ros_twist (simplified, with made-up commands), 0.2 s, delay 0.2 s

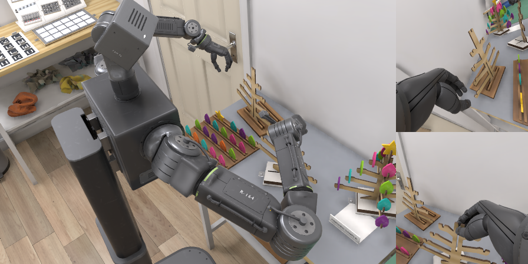R 470 -109 235, 1 55 -83, 99 10 8, 0, tips 12 35 104, 18 48 106, 4 47 105, -10 61 102, -23 63 92. L 524 357 183, -1 -20 -98, -81 57 -11, 16, tips 12 -25 104, 18 -54 105, 3 -53 105, -10 -54 102, -23 -56 92. Base. Camera -121 -842 1139, 28 67 -69, 87 -48 -13

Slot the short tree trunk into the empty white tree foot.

right_twist: {linear: {x: -0.007, y: 0.002, z: -0.001}, angular: {x: 0.00, y: -0.02, z: 0.66}}
right_gripper: {position: 0.000}
right_thumb: {thumb_x: 0.000, thumb_y: 0.000, thumb_z: 0.000}
right_index: {index_x: 0.000, index_y: 0.000, index_z: 0.000}
right_middle: {middle_x: 0.000, middle_y: 0.000, middle_z: 0.000}
right_ring: {ring_x: 0.000, ring_y: 0.000, ring_z: 0.000}
right_little: {little_x: 0.000, little_y: 0.000, little_z: 0.000}
left_twist: {linear: {x: 0.000, y: 0.000, z: 0.000}, angular: {x: 0.00, y: 0.00, z: 0.00}}
left_gripper: {position: 0.015}
left_thumb: {thumb_x: 0.000, thumb_y: 0.000, thumb_z: 0.000}
left_index: {index_x: 0.000, index_y: 0.000, index_z: 0.000}
left_middle: {middle_x: 0.000, middle_y: 0.000, middle_z: 0.000}
left_ring: {ring_x: 0.000, ring_y: 0.000, ring_z: 0.000}
left_little: {little_x: 0.000, little_y: 0.000, little_z: 0.000}
cmd_vel: {linear: {x: 0.000, y: 0.000}, angular: {z: 0.00}}
